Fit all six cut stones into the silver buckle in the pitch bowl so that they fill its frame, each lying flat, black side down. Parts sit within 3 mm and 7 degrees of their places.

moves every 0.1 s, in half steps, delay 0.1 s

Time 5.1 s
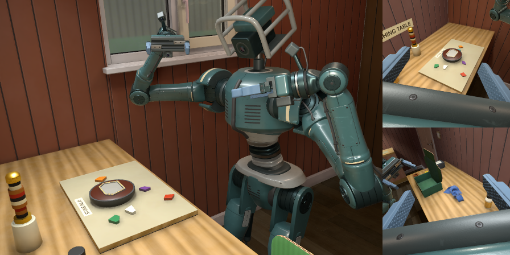C519 R479527519506516401400494493110e442577606 L529553463414522546551523583110e600612440

R497504503502502499500
R490514506506508498500
R475534517512518493500
R460552529519526488500
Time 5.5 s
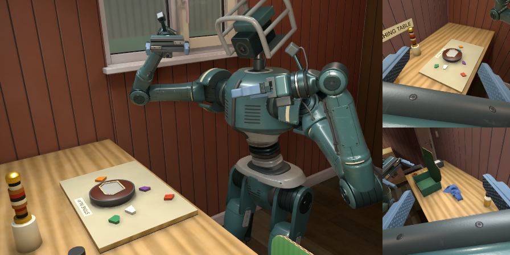C519 R478530520503519402400496497110e442577609 L529553463414522546551523583110e600612440

R449568538526534485500
R441576541530540483500
R440580544529544482500
R440582548529544482500
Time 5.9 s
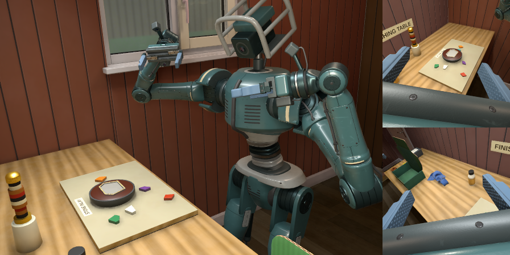C519 R468542527484535408402504518110e443577617 L529553463414522546551523583110e600612440

R441582550532542483500
R441582550532542483500
R442580549531542481500
R445578551531542481500
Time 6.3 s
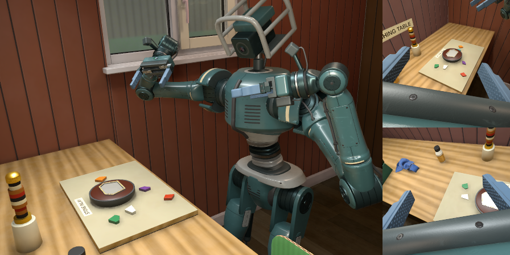C519 R456559538464557426414509549110e446578627 L529553463414522546551523583110e600612440

R445578551532542483500
R447576550530542483500e508492520
R452568546526538485500e506492521
R463556541523532486500e504494516
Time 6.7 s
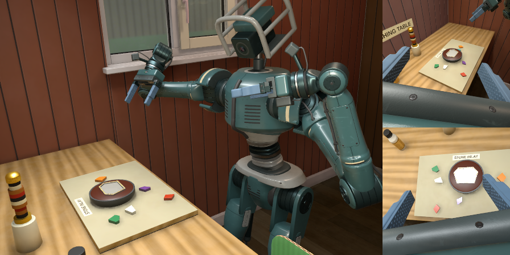C519 R444576548454576454434506575110e448578631 L529553463414522546551523583110e600612440

R476538527516520491500e502496506
R487518512508510494500e503490507 Le500500500
R495506504
hold
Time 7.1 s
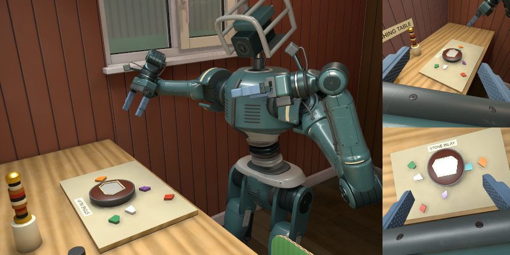C519 R438585554454584472448500585110e449576634 L529553463414522546551523583110e600612440

R500500500
hold
R500500500500500500460
R501500497502500499460
R503504497503500497460
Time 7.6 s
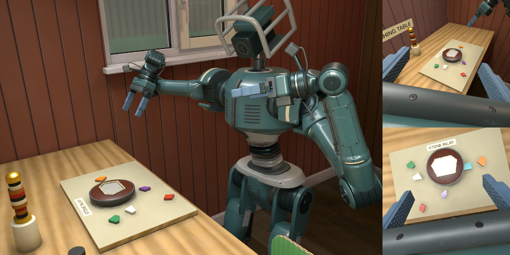C519 R438585555454584472448500585103e449576634 L529553463414522546551523583110e600612440

R505520491506500489460
R506538489508502484460e494502485
R509552485511502480460e495500487 Le498500501
R512560487511500480465e492506486
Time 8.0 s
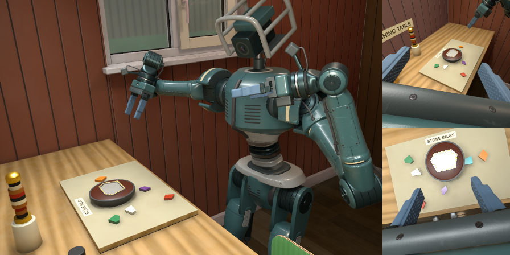C519 R439590553461589476448500586067e448576631 L529553463414522546551523583110e600612440

R510562487511500480500e493514483
R509562485513500479500
R511562485513500479500
R511562485511502480500
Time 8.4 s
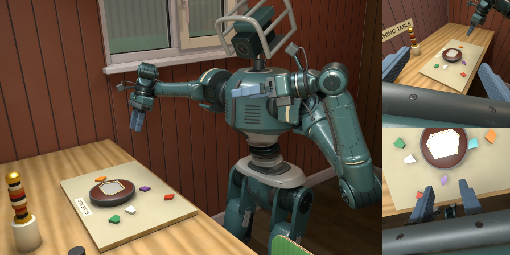C519 R441602550473595484449500586036e447579628 L529553463414522546551523583110e599612440

R509562485511502478500
R510560487512502478500
R510562487513500479500
R510560487512500482500
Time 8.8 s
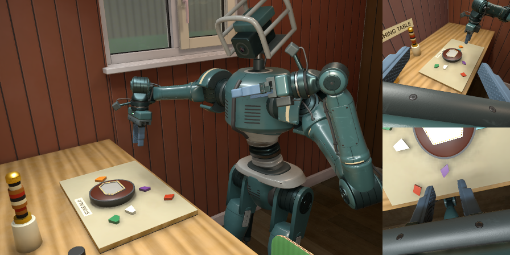C519 R443617547490599494450500586037e445585621 L529553463414522546551523583110e599612440

R509558490507500486500
R506556493504500490500
R503542497
R499524498
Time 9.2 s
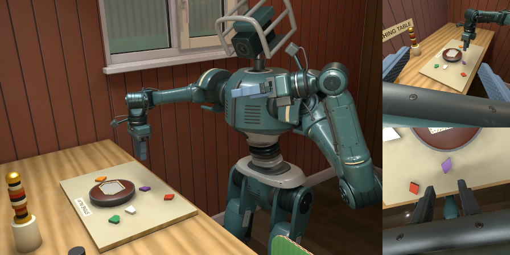C519 R445629545500600500450500586037e445589619 L529553463414522546551523583110e599612440

R499510498
R500502500
hold
hold
R501512502501500502500
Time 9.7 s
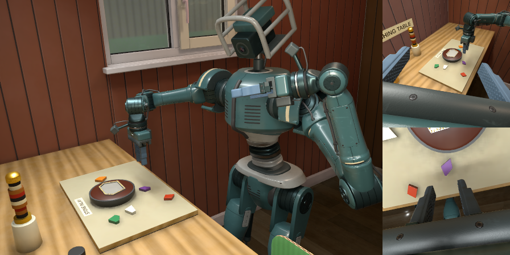C519 R445631545500600500450500586037e445590619 L529553463414522546551523583110e599612440

R503530501501498502500
R503552501
R503566501
R503574501
